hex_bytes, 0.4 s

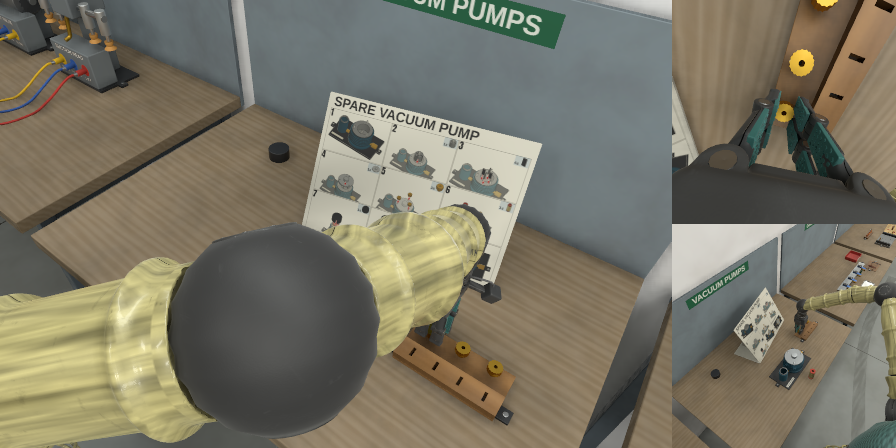R 185 733 493, 0 100 -1, -59 -1 -80, 21. Base. Camera 1653, 1 70 71, 100 -2 0

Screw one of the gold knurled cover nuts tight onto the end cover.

8007F8732800800800FF0800800800
